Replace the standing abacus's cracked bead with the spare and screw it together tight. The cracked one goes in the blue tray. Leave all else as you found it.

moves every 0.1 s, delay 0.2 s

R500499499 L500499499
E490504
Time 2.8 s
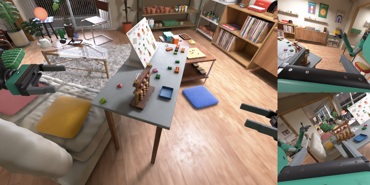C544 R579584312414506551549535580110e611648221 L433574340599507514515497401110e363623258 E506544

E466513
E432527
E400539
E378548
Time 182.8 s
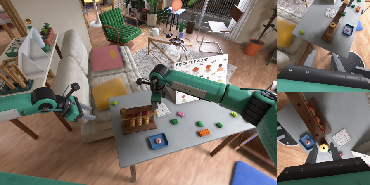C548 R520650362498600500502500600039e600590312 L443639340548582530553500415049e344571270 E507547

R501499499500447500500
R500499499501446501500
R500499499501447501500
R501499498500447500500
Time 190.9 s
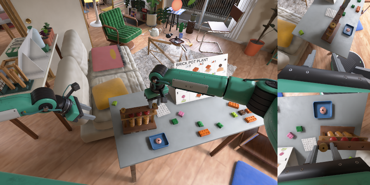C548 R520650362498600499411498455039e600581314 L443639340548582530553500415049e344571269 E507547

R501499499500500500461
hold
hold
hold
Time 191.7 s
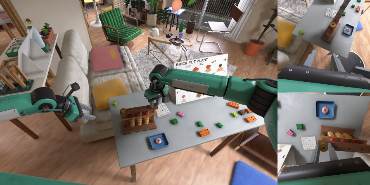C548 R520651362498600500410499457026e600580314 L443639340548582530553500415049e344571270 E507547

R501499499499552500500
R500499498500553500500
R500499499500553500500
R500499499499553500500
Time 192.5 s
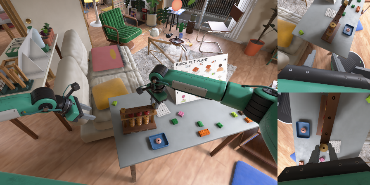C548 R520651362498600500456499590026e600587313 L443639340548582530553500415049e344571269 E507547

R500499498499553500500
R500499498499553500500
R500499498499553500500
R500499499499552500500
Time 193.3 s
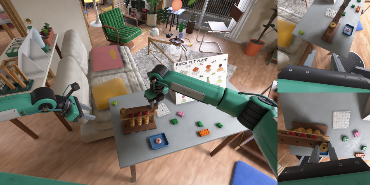C548 R520651362499600500591501542026e599595310 L443639340548582530553500415049e344571269 E507547

R500500499500553500500
R500501498500553500500
R500501498500553500500
R500501498499552500500
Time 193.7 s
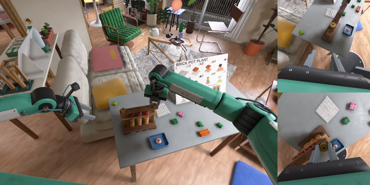C548 R520651362499600500593501464026e597601308 L443639340548582530553500415049e344571269 E507547

R501502498499549500500
R501502498500531500500
R501502498500512500500
hold
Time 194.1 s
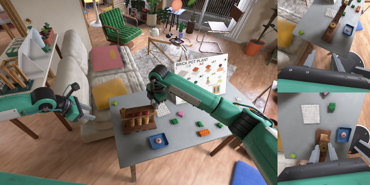C548 R520651362499600500547501412026e595607306 L443639340548582530553500415049e344571270 E507547

hold
R501502499499501500524
hold
hold
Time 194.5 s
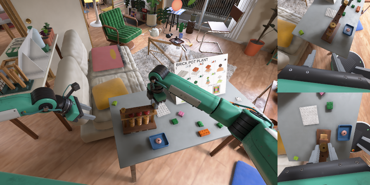C548 R520651362499600500543501410028e595608306 L443639340548582530553500415049e344571270 E507547

hold
R501498498
R501495498
R501490499
R501482499
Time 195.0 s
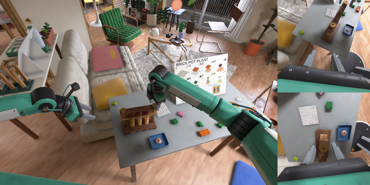C548 R520651362499600499542500409050e595608305 L443639340548582530553500415049e344571270 E507547

R502477499501496501504
R506478498502481505500
R510482496503466508504
R513488494505457510500
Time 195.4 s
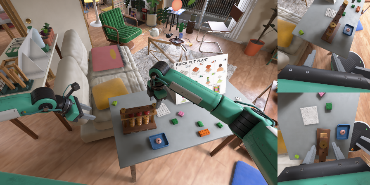C548 R520645362498600500544501410055e596605307 L443639340548582530553500415049e344571269 E507547

R514493494507454510504
R514495494509454510500
R513497495511454510504
R513498495513454510500
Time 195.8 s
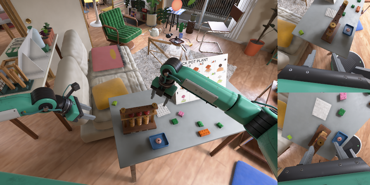C548 R525639360484599502586515451063e607602303 L443639340548582530553500415049e344571270 E507547

R513497495515454510504
R513497495517455509500
R513497494519456509504
R514498494521457509500
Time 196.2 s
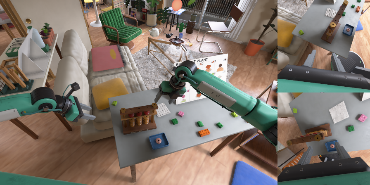C548 R530638358467594504593531521071e619601296 L443639340548582530553500415049e344571270 E507547

R515498494523458508504
R516497494524460507500
R516496494522464507500
R513496494517474505500
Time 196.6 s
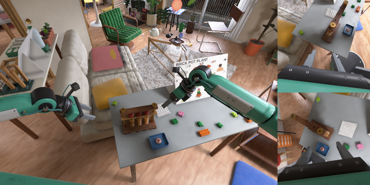C548 R536637357452588507555523580079e628601287 L443639340548582530553500415049e344571270 E507547

R510497496512484503500
R505498497506492502500
hold
hold
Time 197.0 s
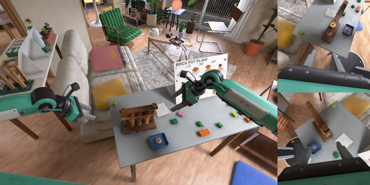C548 R541636355443581509517502599079e634602280 L443639340548582530553500415049e344571270 E507547

hold
hold
hold
R500499499
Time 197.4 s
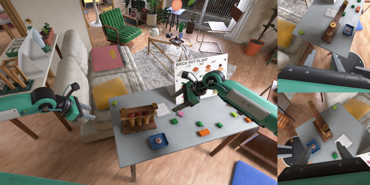C548 R542636355442581508515500599079e634602279 L443639340548582530553500415049e344571270 E507547

hold
hold
R500500499
hold
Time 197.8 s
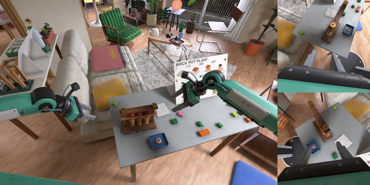C548 R542636355442581508515500599079e634602279 L443639340548582530553500415049e344571270 E507547

done
